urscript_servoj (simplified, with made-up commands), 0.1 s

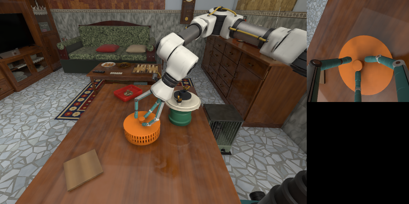R joints 119 54 -115 112 -109 63 64, 621 -206 75, 50 -1 -86, -86 0 -50, 37, tips 0 -24 199, 23 13 199, -21 13 199. Torso joints 258. Base. Camera 549 249 470, 4 -83 -56, -100 -5 0
servoj([2.0687, 0.9372, -2.0110, 1.9544, -1.8991, 1.1028, 1.1213])
rq_move(200)
set_thumb([0.000, -0.024, 0.199])
set_index([0.023, 0.013, 0.199])
set_middle([-0.021, 0.013, 0.199])
set_torso([0.258])
set_base([0.000, 0.000, 0.0000])

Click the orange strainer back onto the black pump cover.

servoj([2.0656, 0.9374, -2.0120, 1.9561, -1.9045, 1.1005, 1.1253])
rq_move(201)
set_thumb([0.000, -0.023, 0.200])
set_index([0.022, 0.013, 0.199])
set_middle([-0.021, 0.012, 0.200])
